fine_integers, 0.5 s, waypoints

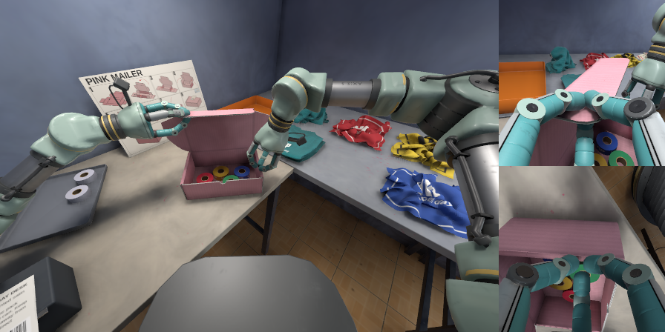R 502 -42 942, 8 27 -96, -91 40 3, 7, tips 0 -12 147, 9 5 146, -11 6 147. L 552 170 1090, 50 -87 -3, -71 -43 55, 1, tips 0 10 146, 5 -1 143, -10 -2 145. Base. Camera 107 -1 1292, 74 -2 -67, -2 -100 0
50224,-4249,94179,-15845,24410,2671,731,0,-1203,14653,936,521,14591,-1062,605,14655,55223,16979,109011,16859,-3931,11474,66,0,963,14554,496,-84,14312,-1018,-171,14488,0,0,0

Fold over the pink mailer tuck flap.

50291,-4232,94162,-15854,24426,2681,2176,0,-1252,14683,2819,1636,15307,-1078,603,14652,55279,17231,108237,15949,-5244,13212,0,0,-9,14090,-464,244,13726,471,297,13645,3,-7,0
